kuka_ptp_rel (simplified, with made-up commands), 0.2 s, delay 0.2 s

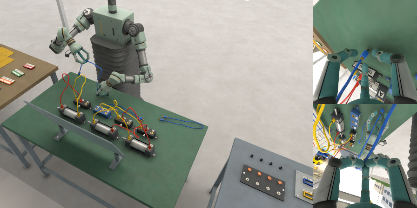R joints 60 19 -39 118 -135 111 51, 436 38 315, 6 71 -71, -100 8 0, 4, tips 0 -11 132, 9 5 133, -6 6 132. L joints 16 28 -23 114 89 -99 -1, 433 102 42, 19 -60 -78, -29 72 -63, 40, tips 0 28 147, 24 -14 147, -24 -14 147. Torso joints 437. Base. Camera 1392 1015 1234, -64 -28 -71, -45 89 6

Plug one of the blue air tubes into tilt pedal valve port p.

R: GRIP(0.0)
L: GRIP(39.8)
